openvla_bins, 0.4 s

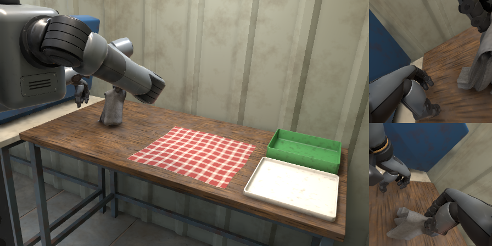R -297 -151 1448, -6 93 37, -26 -38 89, 2, tips 15 33 124, 24 51 125, 6 52 125, -13 48 121. L -465 -94 1494, -6 93 35, -8 35 -94, 46, tips 17 -15 123, 26 -78 124, 6 -78 124, -15 -78 121. Base. Camera 587, 6 -93 -37

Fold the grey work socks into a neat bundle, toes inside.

138 145 98 127 130 129 0 128 128 128 128 128 128 128 128 128 128 128 128 128 128 128 128 128 128 123 128 128 128 128 128 128 128 128 128 128 128 128 128 128 128
